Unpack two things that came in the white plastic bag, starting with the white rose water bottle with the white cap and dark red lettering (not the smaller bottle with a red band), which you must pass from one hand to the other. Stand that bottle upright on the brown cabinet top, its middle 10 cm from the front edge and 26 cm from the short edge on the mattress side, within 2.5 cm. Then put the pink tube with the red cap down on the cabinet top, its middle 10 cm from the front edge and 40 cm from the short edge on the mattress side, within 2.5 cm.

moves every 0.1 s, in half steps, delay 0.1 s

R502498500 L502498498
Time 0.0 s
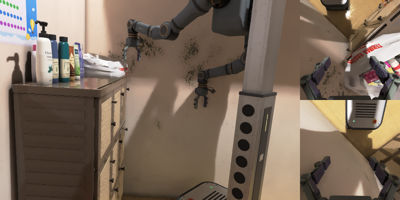C509 R595570621500600500426500433106e647483566 L471495619500600500426500432106e526453560

L502490498
L502478498500500500460
L498454496502492500460
L492430494506482498460
L481422489510462495460
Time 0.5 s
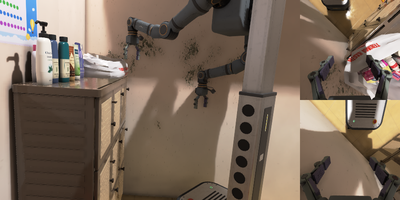C509 R595570622500600500426500433106e647483566 L471491619500600500427500431092e525452560

L469432480514442491500
L458448472517426487500
L452458471519418485500
L450466469521416483500
L450472467521414483500
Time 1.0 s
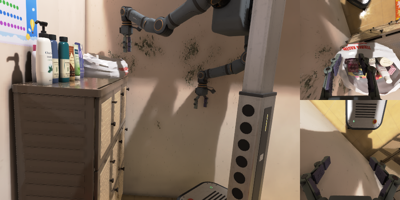C509 R595570621500600500426500433106e647483566 L462476614505599515473515405052e517448555

L450478465521414481500
L450484463521414481500
L450490461521416479500
L448494459521416479500
L448496457521416477500
